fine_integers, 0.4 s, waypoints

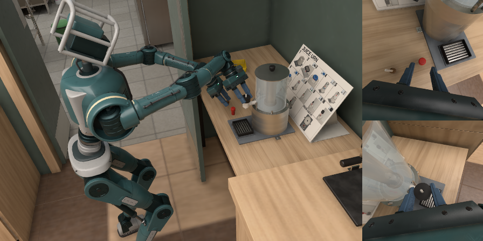R 644 -148 188, 23 -61 -76, -93 -37 1, 38. L 626 8 82, 43 -36 -83, -64 -77 0, 40. Base. Camera 7 -1206 1080, 22 75 -63, 92 -37 -12
64416,-14793,18841,21694,-14707,7976,3805,62619,803,8187,26609,-9657,8170,4038,0,0,0

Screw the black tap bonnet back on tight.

64500,-14584,18838,21041,-15352,7776,0,62656,820,8143,26600,-9653,8162,4038,6,5,2
